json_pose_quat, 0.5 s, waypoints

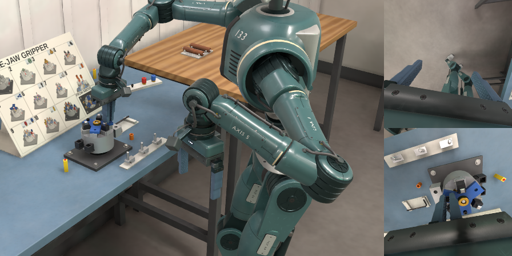R 502 -87 123, 8 -7 -99, 58 82 -1, 9. L 232 419 238, -1 0 -100, 58 -82 0, 110. Base. Camera 273 1456 945, -2 -87 -48, -100 1 3
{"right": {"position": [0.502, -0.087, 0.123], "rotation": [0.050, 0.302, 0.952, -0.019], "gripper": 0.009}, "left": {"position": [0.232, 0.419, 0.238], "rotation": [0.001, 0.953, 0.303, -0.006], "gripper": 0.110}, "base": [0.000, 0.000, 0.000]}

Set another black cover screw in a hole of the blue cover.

{"right": {"position": [0.501, -0.086, 0.125], "rotation": [0.050, 0.302, 0.952, -0.018], "gripper": 0.015}, "left": {"position": [0.232, 0.420, 0.238]}}
